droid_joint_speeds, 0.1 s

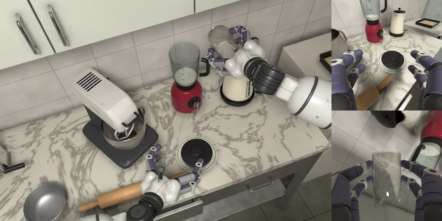R joints 105 19 -86 75 -132 55 116, 1078 -48 1298, 91 21 -37, -38 79 -48, 90, tips 30 -58 234, 29 57 234, -29 58 234, -29 -57 234. L joints 99 65 -101 140 -151 49 -16, 698 215 1047, 81 -43 -41, -47 -88 0, 161, tips 29 93 235, 29 -94 235, -29 -93 235, -29 94 235. Torso joints 570. Camera 116 209 2230, 58 2 -81, -8 -99 -9

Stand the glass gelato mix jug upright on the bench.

[-0.21, 0.44, 0.10, 0.69, -0.07, 0.02, 0.48, 0.63, 0.000, 0.000, 0.000, 0.000, 0.000, 0.000, 0.000, 0.000, 0.000, 0.000, 0.000, 0.000, 0.00, -0.01, 0.00, 0.01, -0.01, 0.01, 0.01, 0.20, 0.000, 0.000, 0.000, 0.000, 0.000, 0.000, 0.000, 0.000, 0.000, 0.000, 0.000, 0.000, 0.002]
